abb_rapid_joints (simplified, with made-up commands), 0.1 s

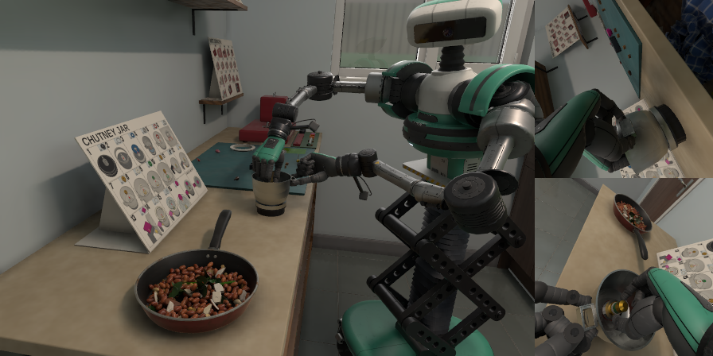R joints 99 41 -101 98 82 -44 11, 550 -51 884, 0 -2 -100, 65 76 -1, 14, tips 15 26 124, 15 68 125, 6 43 74, -10 41 66, -21 39 60. L joints 57 37 -84 123 -18 -50 -4, 484 -51 893, 95 3 -31, -3 100 1, 12, tips 15 -28 124, 15 -65 125, 6 -45 62, -10 -43 56, -22 -42 51. Torso joints 225. Base. Camera 800 934 1244, -22 -92 -32, -97 22 3
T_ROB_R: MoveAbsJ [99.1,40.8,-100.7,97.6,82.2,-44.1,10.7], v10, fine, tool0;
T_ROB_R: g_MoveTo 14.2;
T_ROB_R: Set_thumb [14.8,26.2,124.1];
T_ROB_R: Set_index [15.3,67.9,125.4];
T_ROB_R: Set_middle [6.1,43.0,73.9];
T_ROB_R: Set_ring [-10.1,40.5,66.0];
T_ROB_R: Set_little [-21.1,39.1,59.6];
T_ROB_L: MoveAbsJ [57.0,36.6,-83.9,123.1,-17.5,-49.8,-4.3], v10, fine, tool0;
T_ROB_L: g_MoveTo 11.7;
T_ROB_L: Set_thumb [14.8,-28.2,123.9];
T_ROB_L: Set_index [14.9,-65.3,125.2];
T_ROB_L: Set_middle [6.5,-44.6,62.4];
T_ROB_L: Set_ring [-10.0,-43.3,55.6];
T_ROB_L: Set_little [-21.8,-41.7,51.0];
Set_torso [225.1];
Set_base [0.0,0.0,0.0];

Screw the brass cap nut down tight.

T_ROB_R: MoveAbsJ [93.5,38.7,-93.3,88.0,102.1,-49.9,-26.8], v400, fine, tool0;
T_ROB_R: g_MoveTo 14.7;
T_ROB_R: Set_thumb [14.9,26.3,124.1];
T_ROB_R: Set_index [15.7,67.6,125.4];
T_ROB_R: Set_middle [5.9,43.3,73.6];
T_ROB_R: Set_ring [-10.1,40.5,65.7];
T_ROB_R: Set_little [-21.6,38.9,59.6];
T_ROB_L: MoveAbsJ [56.9,36.6,-83.9,123.1,-17.6,-49.8,-4.2], v10, fine, tool0;
T_ROB_L: g_MoveTo 0.0;
T_ROB_L: Set_thumb [19.6,-63.3,108.8];
T_ROB_L: Set_index [21.5,-29.8,108.4];
T_ROB_L: Set_middle [6.4,-44.2,62.7];
T_ROB_L: Set_ring [-10.3,-42.7,55.8];
T_ROB_L: Set_little [-21.2,-41.1,51.1];
Set_base [-0.1,-0.1,0.0];
